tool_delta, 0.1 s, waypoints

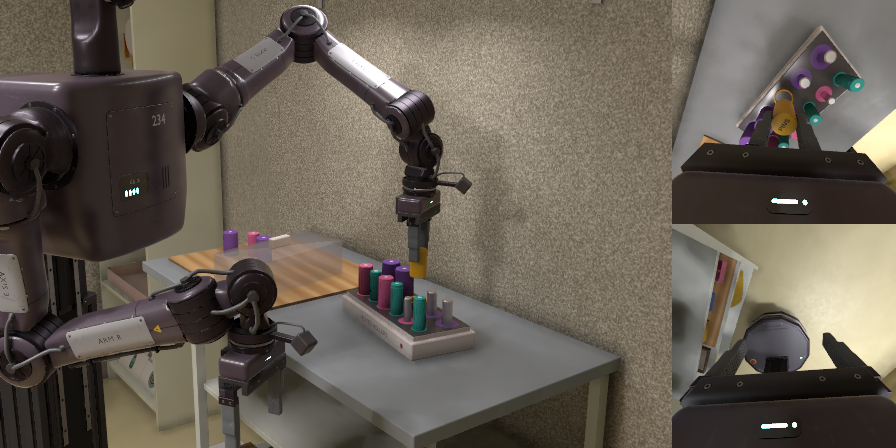R -118 566 1035, 0 100 0, -42 0 -91, 110. L 162 451 1506, 0 100 0, -46 0 -89, 33. Base. Camera 605, 0 25 97, 100 0 0

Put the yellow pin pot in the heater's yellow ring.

R500499500500500500500 L501500517500500500492 B500500500
